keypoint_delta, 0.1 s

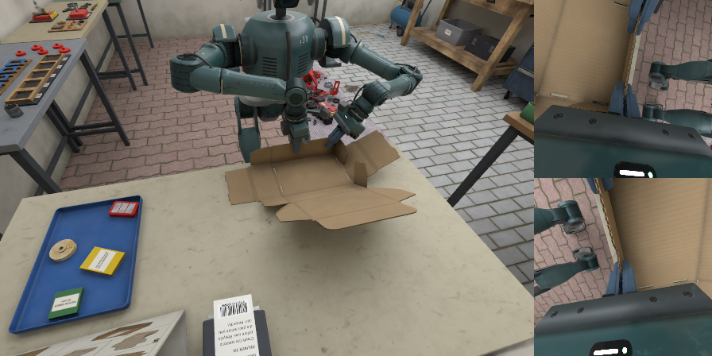R 102 565 664, 10 99 2, 24 0 -97, 3. L 216 566 692, -56 82 -14, -24 0 97, 3. Base. Camera 618, 1 73 68, 100 -1 0

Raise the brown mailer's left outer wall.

R500503499497500515504500486 L500500501501500496499500505 B500500500
